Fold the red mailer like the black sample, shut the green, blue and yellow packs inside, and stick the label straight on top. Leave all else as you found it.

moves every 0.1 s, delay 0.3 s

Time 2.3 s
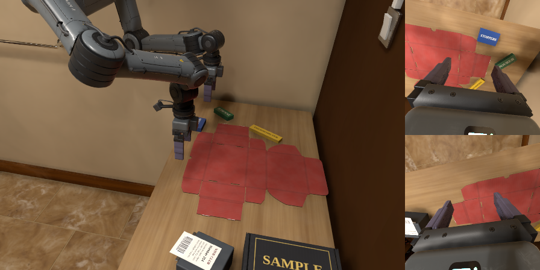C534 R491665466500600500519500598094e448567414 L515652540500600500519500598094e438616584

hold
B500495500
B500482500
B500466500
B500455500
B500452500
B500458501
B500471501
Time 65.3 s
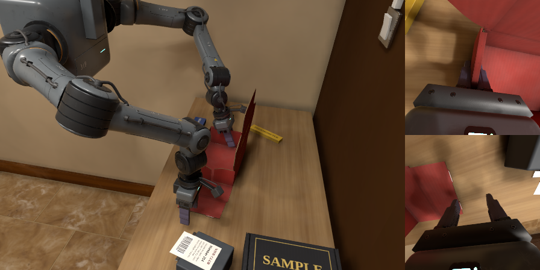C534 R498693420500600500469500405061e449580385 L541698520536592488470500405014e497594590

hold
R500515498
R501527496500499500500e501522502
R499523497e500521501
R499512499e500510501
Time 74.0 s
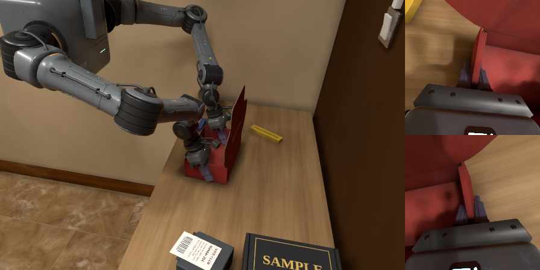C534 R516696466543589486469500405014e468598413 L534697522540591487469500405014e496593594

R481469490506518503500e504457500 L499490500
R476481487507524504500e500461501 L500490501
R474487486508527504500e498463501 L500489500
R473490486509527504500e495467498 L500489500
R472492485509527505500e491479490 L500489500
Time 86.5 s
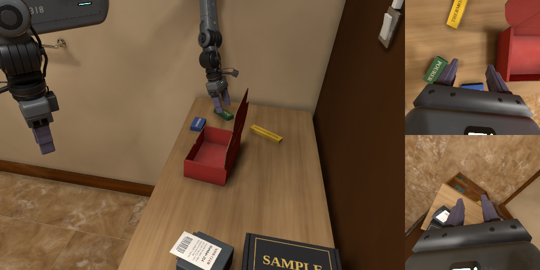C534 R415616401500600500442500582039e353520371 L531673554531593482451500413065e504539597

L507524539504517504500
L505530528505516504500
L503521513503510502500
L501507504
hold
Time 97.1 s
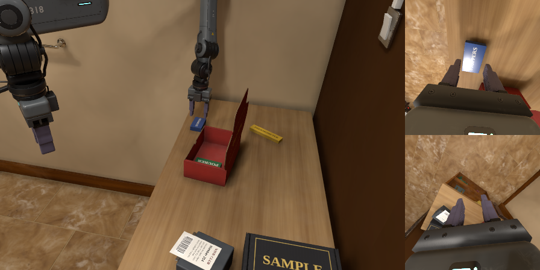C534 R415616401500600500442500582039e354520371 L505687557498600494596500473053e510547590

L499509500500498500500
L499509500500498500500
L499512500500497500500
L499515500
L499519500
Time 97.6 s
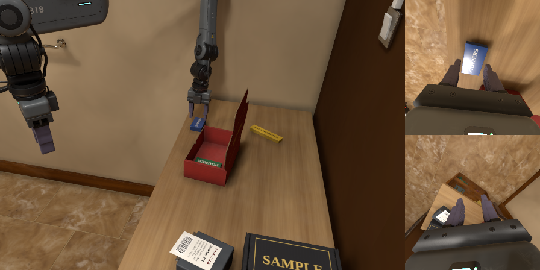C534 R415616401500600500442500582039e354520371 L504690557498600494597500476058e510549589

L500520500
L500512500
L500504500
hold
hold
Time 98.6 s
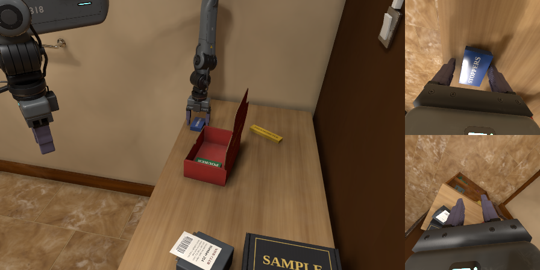C534 R415616401500600500442500582039e354520371 L504700557498600494598500479076e511558585

hold
hold
hold
hold
L500500500500501500493
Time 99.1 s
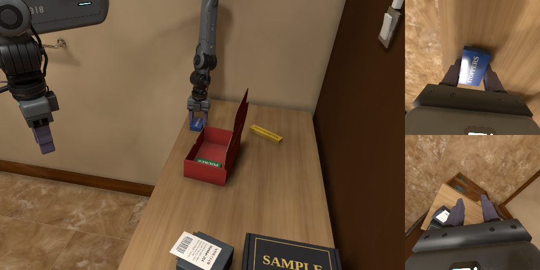C534 R415616401500600500442500582039e354520371 L504700557498600494598500479052e511558585

L500500500500501500504
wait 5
L500477500500499500500
L502456500500497500500
L512454502500487500500
L519465501499476500500
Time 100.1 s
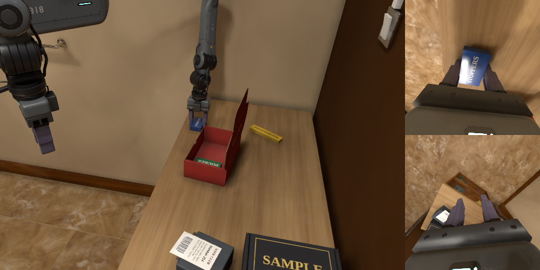C534 R415616401500600500442500582039e354520371 L504700557498600494598500478051e511558585

L523477500499470500500
L525486501500468500500
L526491501500467500500
L526492502500467500500
L525491501500467500500
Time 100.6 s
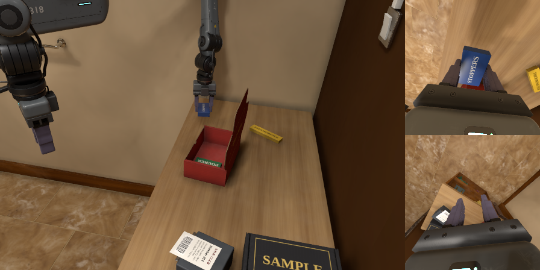C534 R415616401500600500442500582039e354520371 L511680558501600493599500510051e508541593

L525491498500468500500
L520493488500469500500
L513495475500472500500
L503498460500480500500
L493501451500488500500
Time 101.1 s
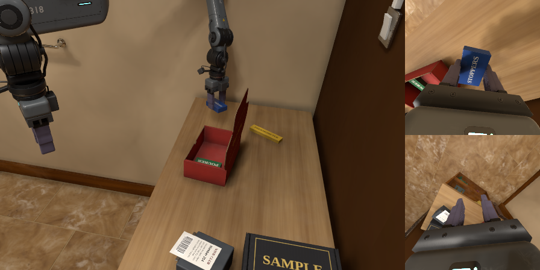C534 R415616401500600500442500582039e354520371 L525675559505600495575500567051e507538594

L489502447500491500500
L489502447500492500500
L490502447500492500500e514524471
L489503447500492500500e514523467
L490502447500492500500
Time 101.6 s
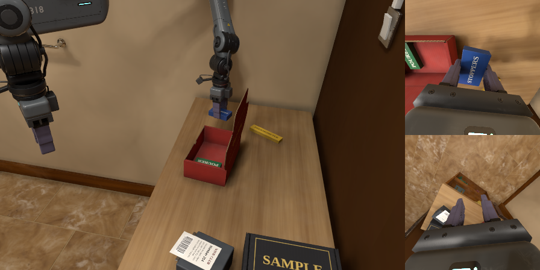C534 R415616401500600500442500582039e354520371 L527674537506600497547500588051e512547587

L490502452500492501500
L494501471500495500500
L498500490
hold
hold
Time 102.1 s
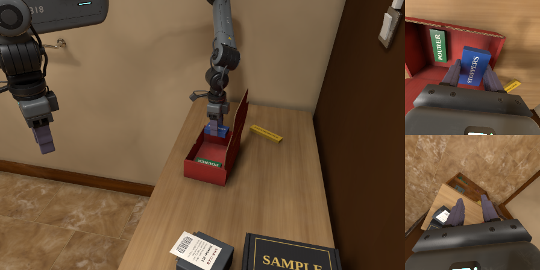C534 R415616401500600500442500582039e354520371 L522676508506600498533500595051e520560569

L500514499
L500529497
L499534497
L500531499
L501530501
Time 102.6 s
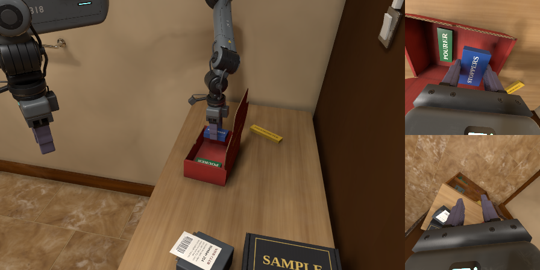C534 R415616401500600500442500582039e354520371 L522678505507600498531500595051e520563566

L501529501e498513487
L499522500e498510490
L500512499
hold
hold
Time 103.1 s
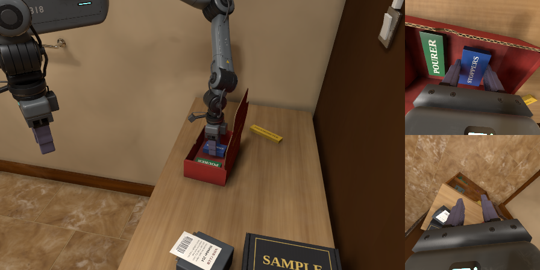C534 R415616401500600500442500582039e354520371 L521696505507600498531500595051e518572559

hold
L500500499500499500513
hold
hold
hold
hold
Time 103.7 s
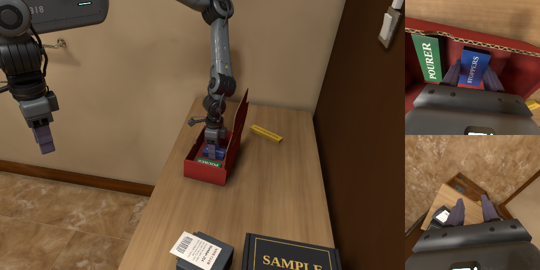C534 R415616401500600500442500582039e354520371 L521699505507600498531500595051e518574558

hold
hold
hold
L500477500
L501454501
L504446507500501500500
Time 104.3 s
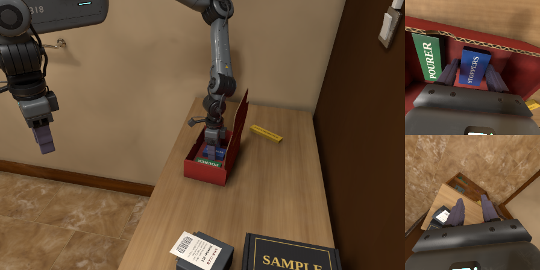C534 R415616401500600500442500582039e354520371 L521699505507600498531500595064e518574558

L503451515500502500500
L506468531500502499500
L510485546499503498500
L511495553499504498500
L511497554499505498500
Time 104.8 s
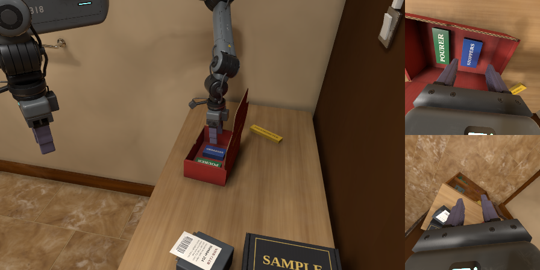C534 R415616401500600500442500582039e354520371 L522678508507600497532500595064e519562568

L511497553499504498500
L512497554499504498500
L515498552499504497500
L520498548499505497500
L532499536499505498500
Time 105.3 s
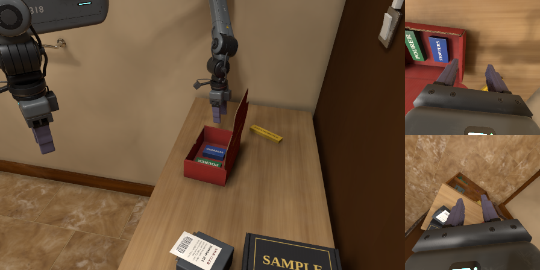C534 R415616401500600500442500582039e353520371 L527674535511599495539500592064e512547587

L546501522498505497500
L553501512498504497500
L554502508499504498500
L553505500499505497500
L551507489498506496500
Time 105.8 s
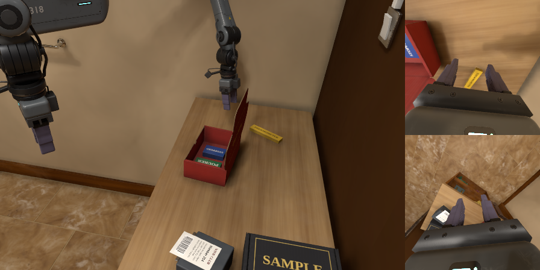C534 R415616401500600500442500582039e353520371 L542673558515598492547500588064e508539593

L543511475497507496500
L535516464497508496500e513527472
L526525465497509496500
L520529471497509495500
L509521487
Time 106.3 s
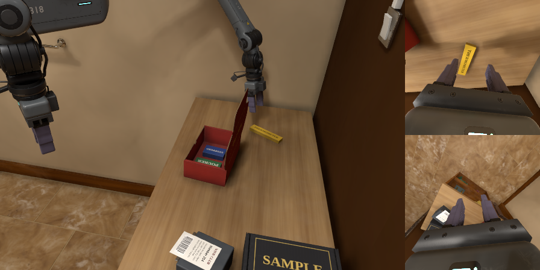C534 R415616401500600500442500582039e354520371 L570676556520597486556501583064e513550585

L501508497
L500501501500500499500
hold
hold
L501514501500500500497
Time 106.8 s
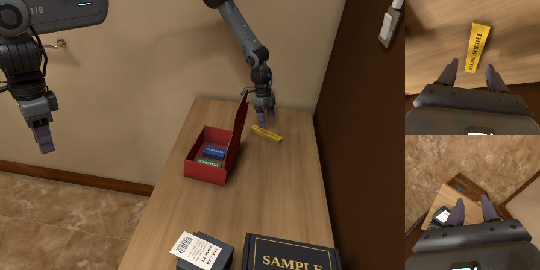C534 R415616401500600500442500582039e354520371 L579687544523595480565500576064e517562573

L502527501500501500500
L499530499
L500524500
L501513501
hold
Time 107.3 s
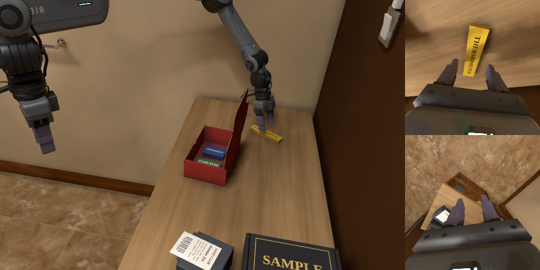C534 R415616401500600500442500582039e354520371 L579693544523595480566500575064e517567570

hold
hold
hold
L500500500500500500470
hold
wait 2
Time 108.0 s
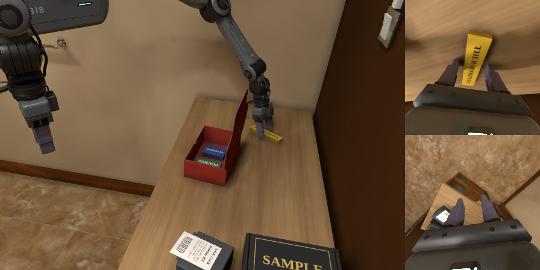C534 R415616401500600500442500582039e354520371 L579699544523595480566500575061e516573565

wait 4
L500500500500500500496
hold
hold
L500476500
L498454503500502500500
L492451516500511500500
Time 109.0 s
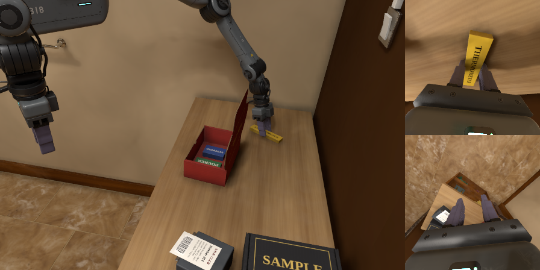C534 R415616401500600500442500582039e354520371 L579699544523595480566500575034e516573565

L479461526500522501500
L470471534500529501500
L466479536500532500500
L457486527499530500500
L448492515500526501500
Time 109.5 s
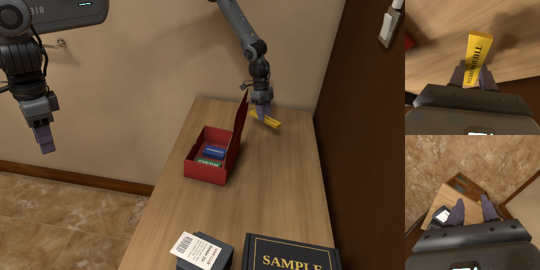C534 R415616401500600500442500582039e354520371 L575681550520595476578499563034e515555580

L444496504500523501500
L444499497500521500500
L446500489500519500500
L451500480500517501500
L466500465500513501500
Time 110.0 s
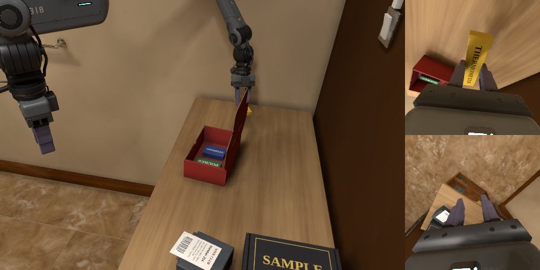C534 R415616401500600500442500582039e353520371 L550674561505595470599500515034e508541592

L479501452500508500500
L485501446500506500500
L487502446500506501500
L488502446500506500500
L487501446500505500500
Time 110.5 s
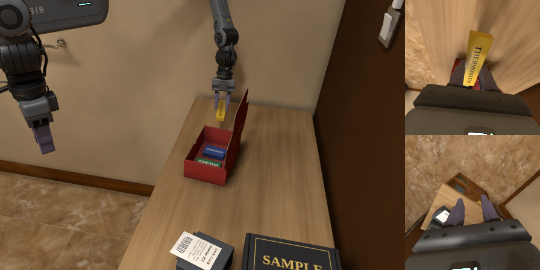C534 R415616401500600500442500582039e354520371 L528674545496595470599500487034e508540593

L487501446500505500500e512520477
L487501446500506500500e514519471
L488501446500506500500
L488502450500505500500
L492501470
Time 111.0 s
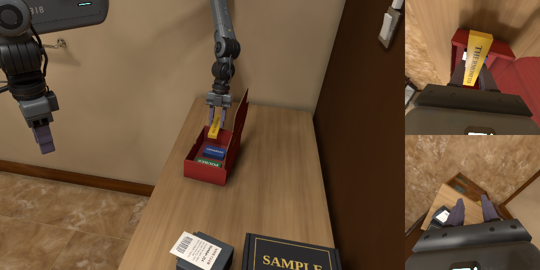C534 R415616401500600500442500582039e354520371 L521675515493595470597500476034e514551583

L498500491500501500500
hold
hold
L500516503
L500532505
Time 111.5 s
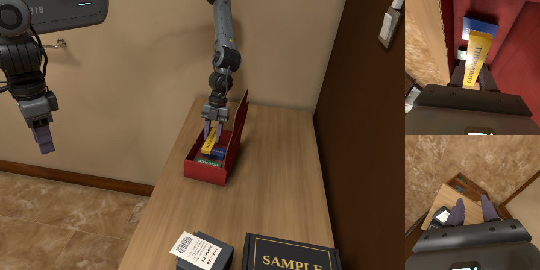C534 R415616401500600500442500582039e354520371 L517675495491595471595500469034e519559571

L499537504
L500534502
L500524501
L500512500
L501504500
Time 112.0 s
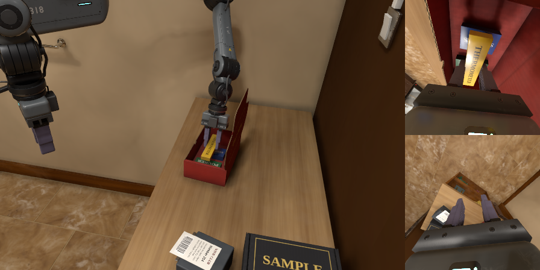C534 R415616401500600500442500582039e354520371 L517686496490595471595500469034e519565567

L500501500
hold
hold
L500501500500500500515
hold
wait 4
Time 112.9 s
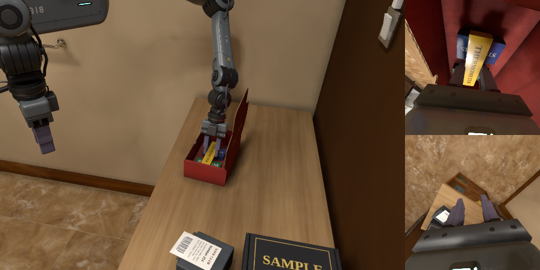C534 R415616401500600500442500582039e354520371 L517693496490595471595500469034e518569565

hold
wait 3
L500480500
L500461500
L502454500
L500455500
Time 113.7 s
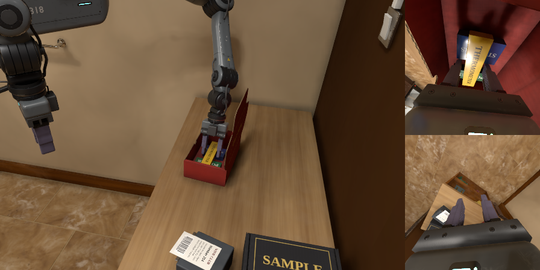C534 R415616401500600500442500582039e354520371 L517693496490595471595500469049e518569564

L499455500
L500459500
L500475500
hold
hold
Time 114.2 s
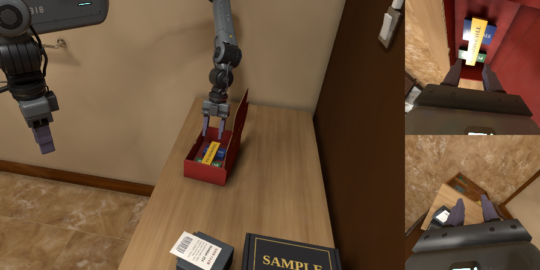C534 R415616401500600500442500582039e353520371 L517670496491595471595500469049e518556574

hold
hold
hold
L500500500 B500500505
B500500519
B500500536
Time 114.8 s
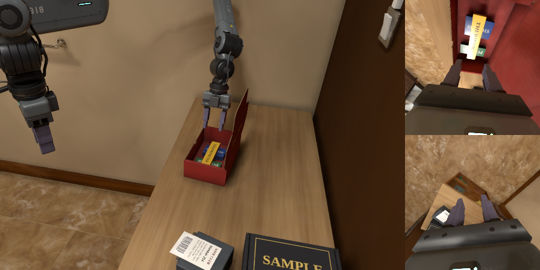C534 R415616401500600500442500582039e354520371 L517663496491595471595500469049e518553577

B500500546
B500501543
B501501530
hold
B500499501
